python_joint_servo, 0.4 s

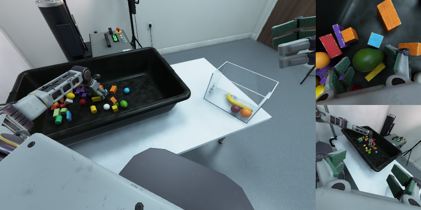R joints 60 38 -24 107 -70 89 -25, 510 -91 550, -1 85 -52, 100 -1 -4, 112. L joints 14 63 -17 69 61 -64 -3, 550 701 36, 25 12 -96, 13 -99 -9, 92. Torso joints 172. Camera 97 34 705, 60 27 -75, 41 -91 0
right.servo_j([1.042, 0.671, -0.412, 1.865, -1.223, 1.559, -0.430])
right.gripper.move(0.112)
left.servo_j([0.248, 1.101, -0.294, 1.209, 1.067, -1.123, -0.050])
left.gripper.move(0.092)
torso.move(0.172)

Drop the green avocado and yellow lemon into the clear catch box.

left.servo_j([0.246, 1.102, -0.294, 1.210, 1.069, -1.124, -0.050])
left.gripper.move(0.068)
